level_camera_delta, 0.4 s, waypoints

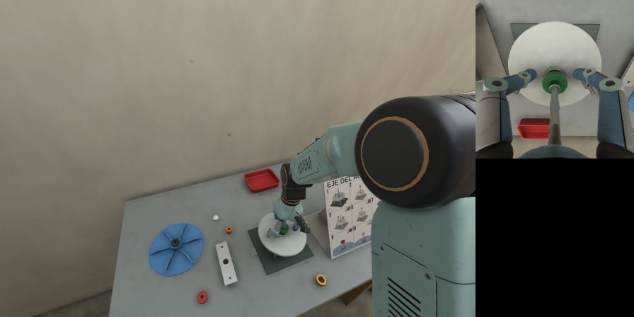R 164 605 385, 0 100 1, -99 0 17, 66, tips 0 -41 147, 36 20 147, -36 20 146. Base. Camera 721, 0 61 79, 100 0 0

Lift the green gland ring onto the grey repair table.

R500500500500500500486t500508500i493496500m506497500
